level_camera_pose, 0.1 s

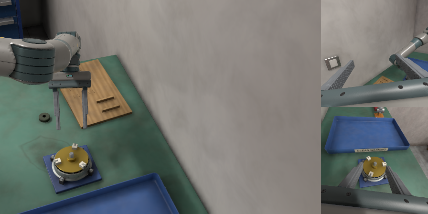R -149 1076 955, 13 66 -74, -98 0 -18, 70. L -418 759 1376, 95 7 -30, -30 -6 -95, 128. Camera 1222, 8 71 70, 99 -12 0
R463769489513566426402500482070 L395690594595507470470494405128

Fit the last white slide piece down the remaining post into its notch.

R458765493525566429406500466070
